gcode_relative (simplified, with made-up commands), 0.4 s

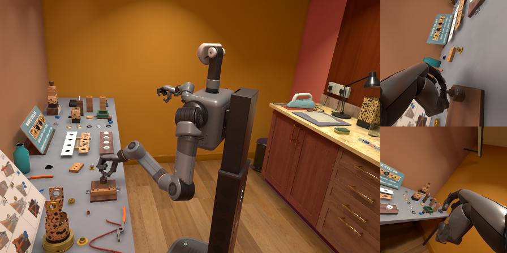R 529 -396 308, 57 -9 -82, 81 -14 57, 16, tips 17 24 108, 26 69 109, 6 44 75, -13 40 67. L 483 275 60, 24 48 -84, -97 7 -23, 0, tips 17 -34 108, 24 -52 109, 6 -44 67, -13 -42 59. Base. Camera -357 1269 809, 35 -87 -34, -91 -40 9

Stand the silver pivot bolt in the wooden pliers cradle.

T1 G91 G1 X0.0 Y0.0 Z0.0 A0.0 B0.0 C0.0 S15.9
T2 G91 G1 X-0.3 Y-0.1 Z-5.9
T2 M100 (index) 0.0 -1.6 1.0
